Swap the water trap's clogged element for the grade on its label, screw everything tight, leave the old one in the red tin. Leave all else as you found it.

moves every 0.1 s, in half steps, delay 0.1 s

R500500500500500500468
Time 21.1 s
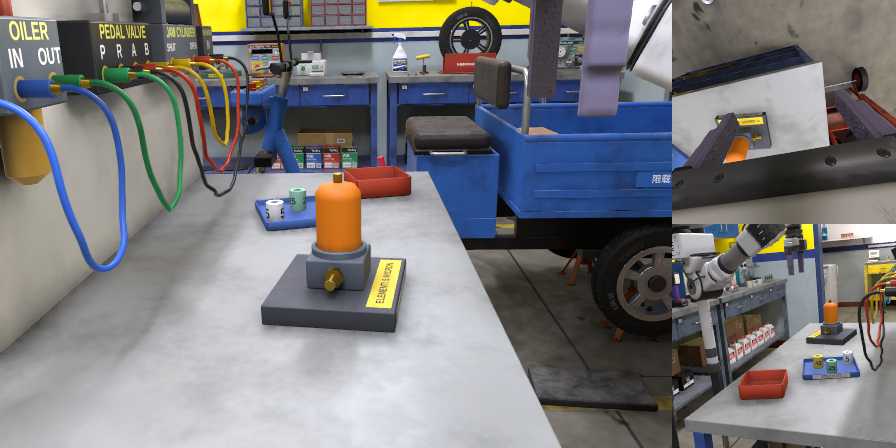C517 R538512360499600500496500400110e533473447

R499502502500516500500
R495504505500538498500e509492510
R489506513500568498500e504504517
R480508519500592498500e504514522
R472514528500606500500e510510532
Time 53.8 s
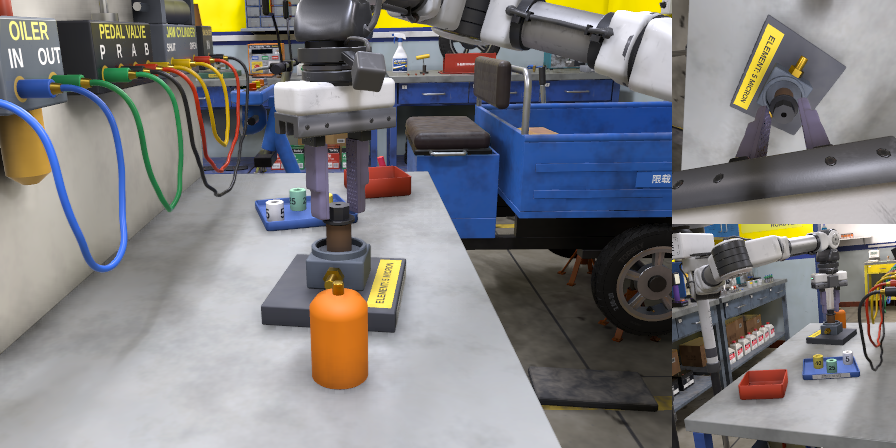C517 R499543403500600500411500455032e547492479

R500500500500610498500
R500500500502612500500
R500500500502612500500
R500500500500610500500e505484497
R500500500500610500500e502500501
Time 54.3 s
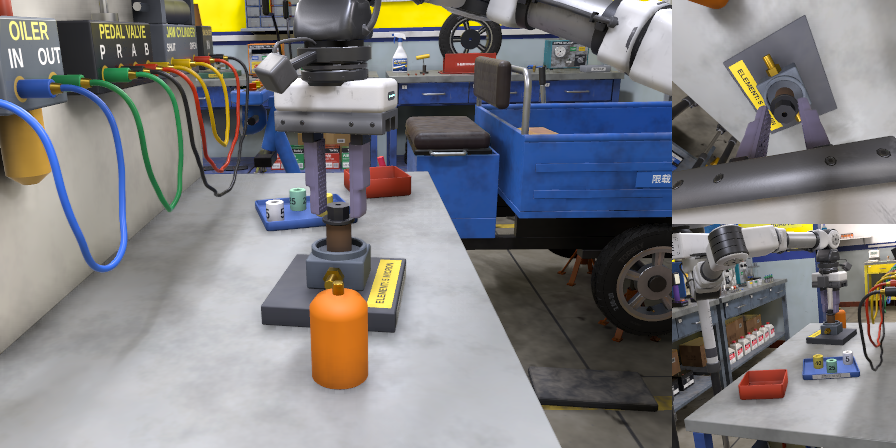C517 R499543403500600500418500557032e549483477

R500500500500612498500
R500500500500612498500e498502499
R500498500500612500500e498504500
R500500500502610500500e500500500
R500500500501610498500e498502499
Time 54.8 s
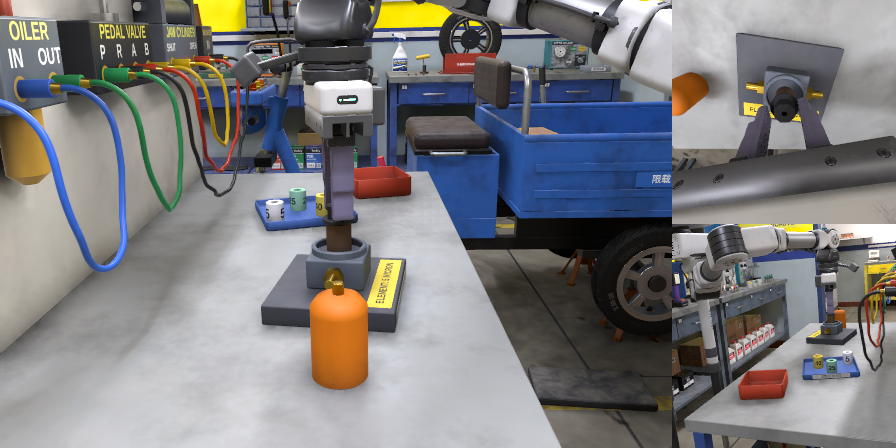C517 R499543403500600500492500600032e549483478

R500500500500612498500
R500500500500604500477e502496500
R500500500500570500500
R500500500500532500500
R500500500
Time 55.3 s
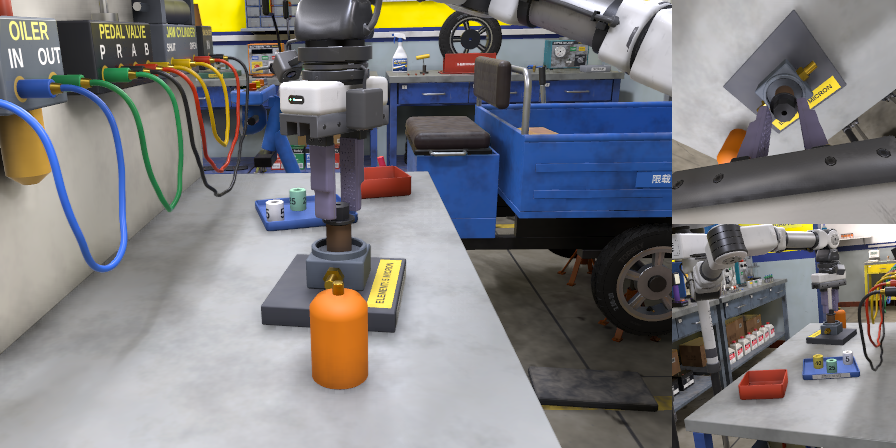C517 R499543403500600500565500576023e550482477

hold
hold
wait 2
R500500500500456500500
R500500500500412500500
R500500500500390500500
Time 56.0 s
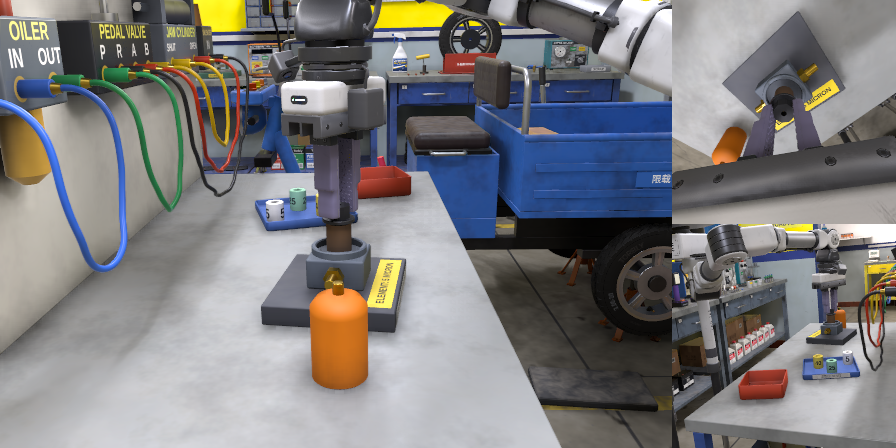C517 R500543403500600500551500586022e550483478

R500500500500390502500
R500500498499388502500e489540505
R500500498499388502500
R500500498499388502500
R500500498499388502500
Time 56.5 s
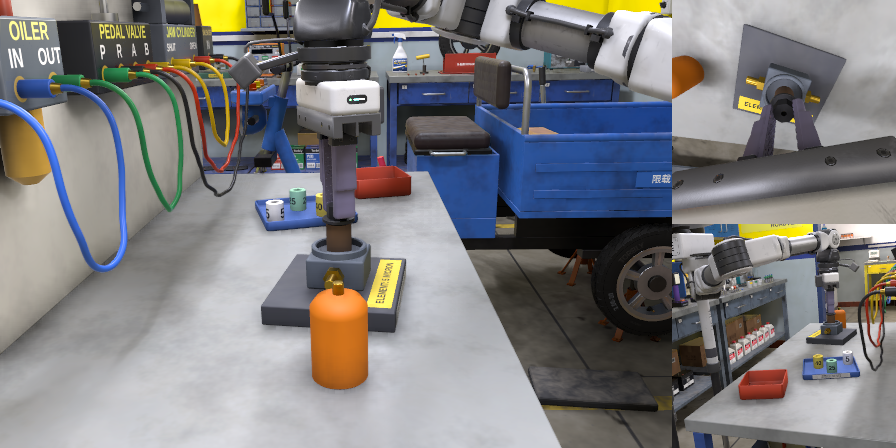C517 R500543403501600500457500590022e547491479

R500500498499388502500
R500500498499388502500
R500500498496388501500
R500500498496388501500
R500500498497388503500e505494503
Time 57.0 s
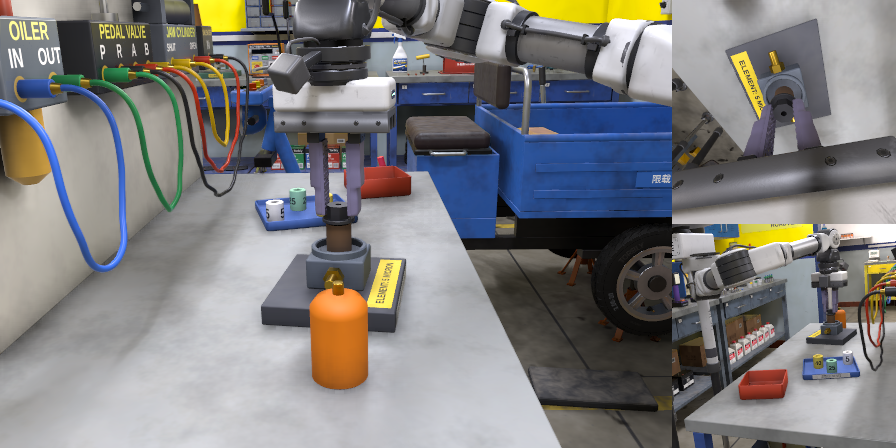C517 R499543403501600501401501514022e545498479

R500500498497388503500
R500500498497388503500
R500500498497388503500e499518502
R500500498496388501500e505492503
R500500498496388501500
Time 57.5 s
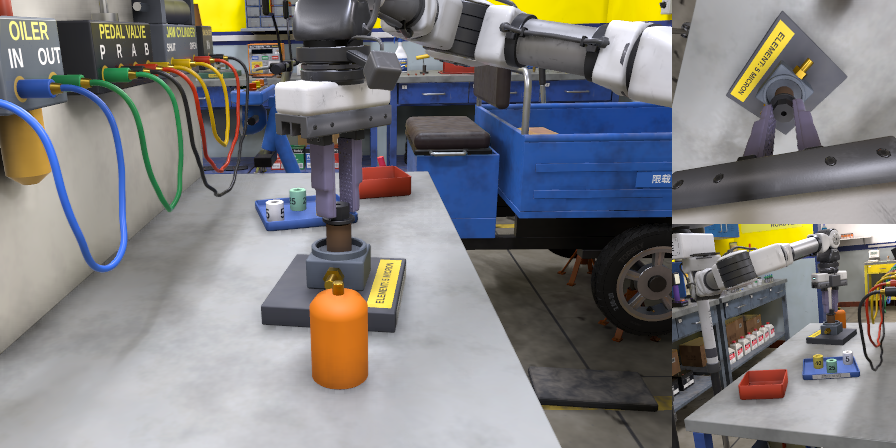C517 R499543403501600501441501419022e545498478

R500500500496388501500
R500500500496388501500e501514504
R502500500496388501500e507488504
R500500500496390501500
R500500500496388499500
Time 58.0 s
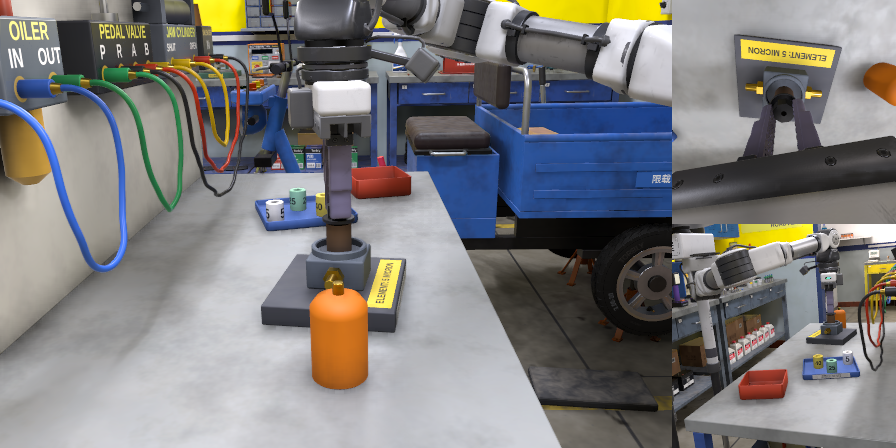C517 R499543403500600501525501403022e545498478

R500500500498396499511
R500500500498432499500
R500500500498472499500
hold
hold
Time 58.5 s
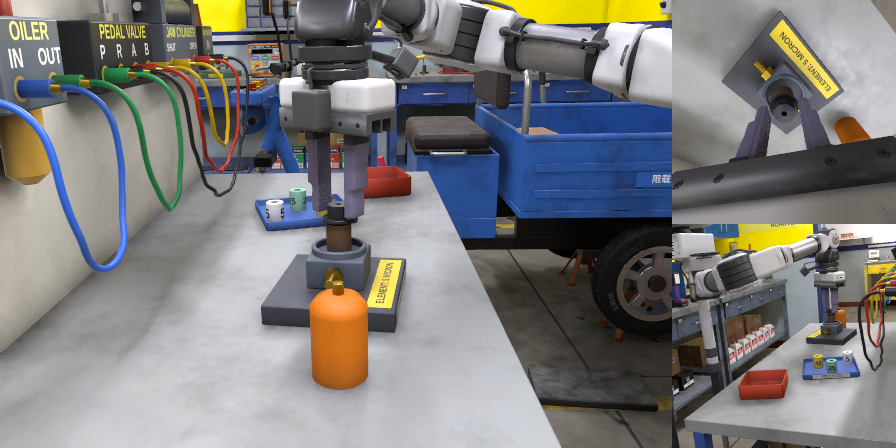C517 R499543403500600500575500434033e544501479

hold
R500500500500508500500
R500500500500544500500
R500500500500584500500
R500500500500606498500
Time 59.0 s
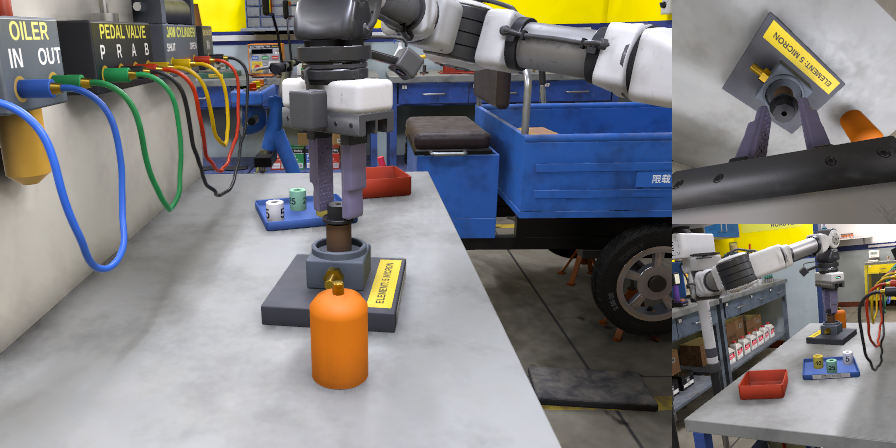C517 R499543403500600500553500415033e545499479

R502500500500610498500
R502500500500610498500
R500500500501612498500
R500500500501612498500
R500500500500612500500
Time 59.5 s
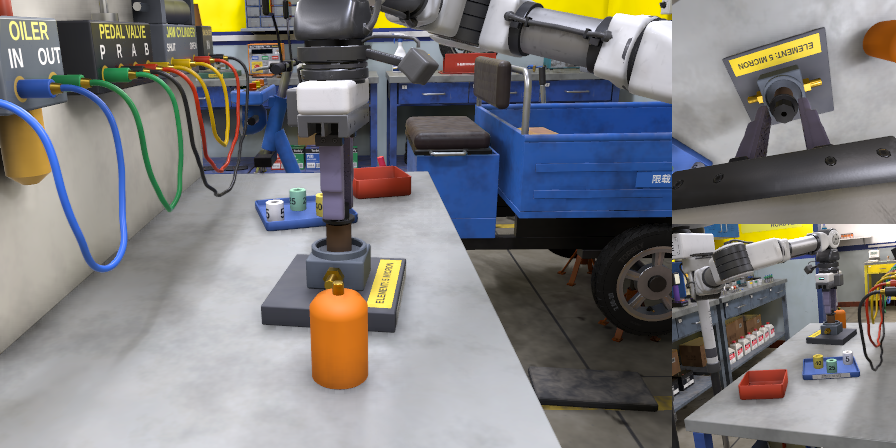C517 R499543403501600500468500405033e546494479

R500500500500610500500
R500498500500610500500
R500500500500612498500
R500500500500612498500
R500500500500612498500
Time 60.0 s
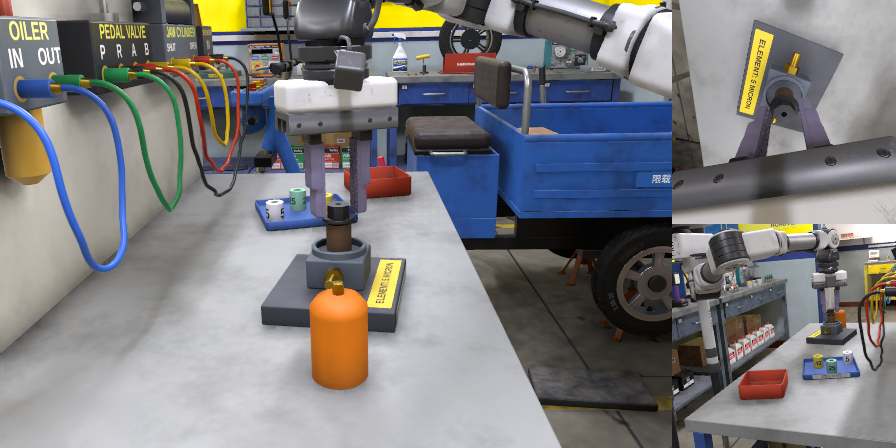C517 R500543403500600500402500483033e549485478

R500500500502610500500e501492498
R500500498502610500500
R500500498500610498500e498506500
R500498500500612498500e499506502
R500500500500612500500
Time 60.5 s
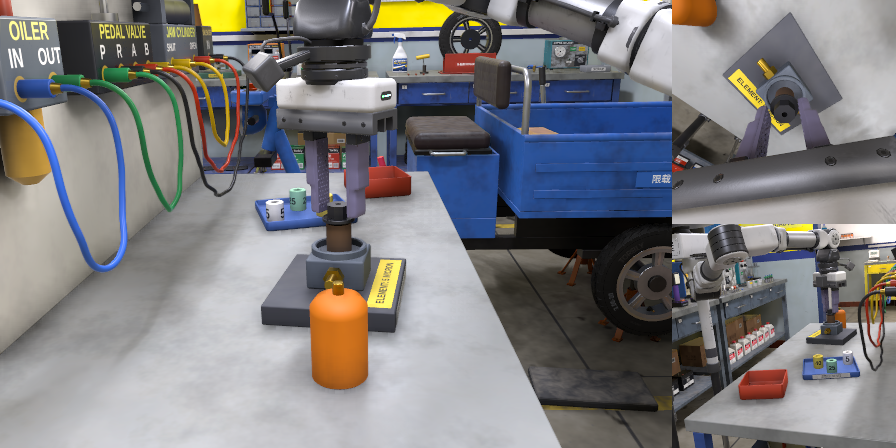C517 R500543403500600500430501572033e549484478

R500500500502612500500e498502499
R500500500502610500500e498506500
R500500500500610498500e500500500
R500500500500612498500e500502502
R500500500500612500500
